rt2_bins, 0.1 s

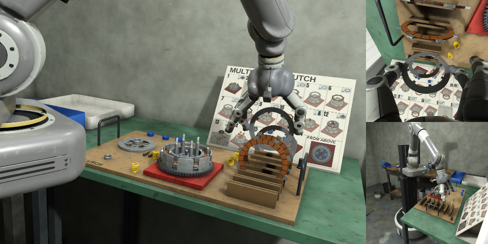R 692 -72 142, 35 8 -94, -44 89 -9, 114, tips 0 -71 176, 30 107 170, 0 66 178, -30 108 169. Camera -69 -545 360, 66 71 -25, 74 -66 7

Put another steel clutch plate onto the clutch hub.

0 118 134 141 108 129 141 89 128 128 128 128 128 128 128 128 128 128 128 128
